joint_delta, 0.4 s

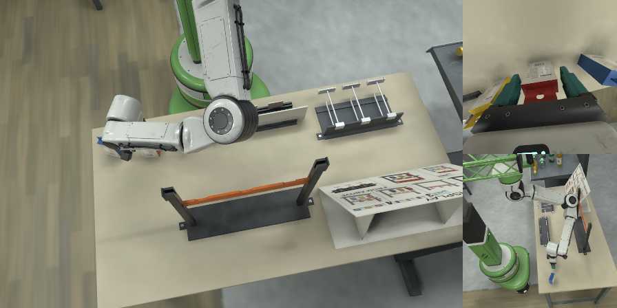R joints -4 68 121 106 -58 -69 76, 514 -273 823, 0 -1 -100, -18 -98 1, 78. Torso joints 538. Base. Camera 1019 -45 1842, -38 3 -92, 19 98 -5

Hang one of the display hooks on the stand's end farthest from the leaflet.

R493533470551470466485500 B500500500
